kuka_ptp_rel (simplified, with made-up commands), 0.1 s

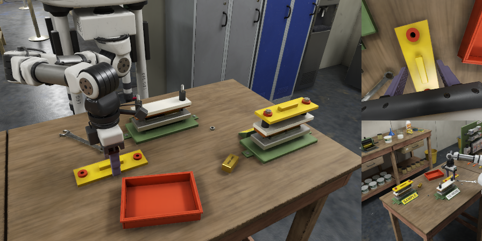R joints 67 104 -80 95 -75 98 -60, 732 -161 881, 0 0 -100, 100 0 0, 63. Torso joints 471. Base. Camera 1266 -254 1343, -74 40 -55, 47 88 1

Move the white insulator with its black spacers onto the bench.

PTP_REL {A1 -0.01, A2 0.14, A3 0.13, A4 -0.10, A5 0.14, A6 0.13, A7 -0.04}
